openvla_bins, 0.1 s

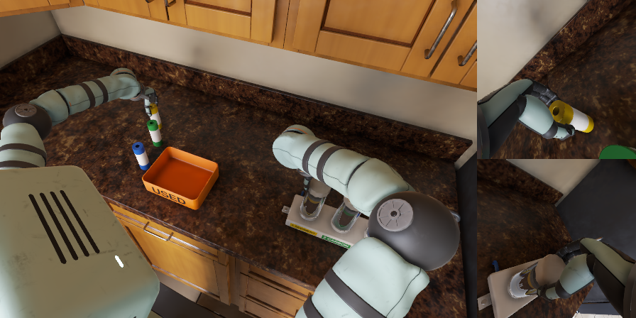R 211 71 731, -1 65 76, 99 -8 8, 52, tips 13 7 105, 18 72 105, 3 71 105. L -322 -189 1045, 0 64 77, -14 76 -63, 40, tips 13 -10 105, 18 -64 106, 4 -63 105. Base. Camera 777, 1 -64 -77

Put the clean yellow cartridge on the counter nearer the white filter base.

128 128 128 128 98 93 113 128 130 127 128 126 128 128 127 128 128 128 128 128 128 128 102 128 127 128 128 130 128 128 129 128 128 128 128
